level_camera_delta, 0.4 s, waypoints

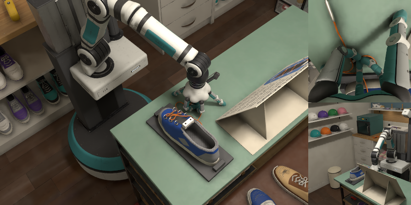R 77 1111 763, -1 100 0, -31 0 -95, 3, tips 0 -8 134, 104 -34 137, 6 7 134, -7 8 134, -103 -33 138. Base. Camera 1114, -7 81 58, 100 8 0

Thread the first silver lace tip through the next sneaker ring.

R516489494499500500497t500504497i496501503m497497497r504495496l501500501 B500500500
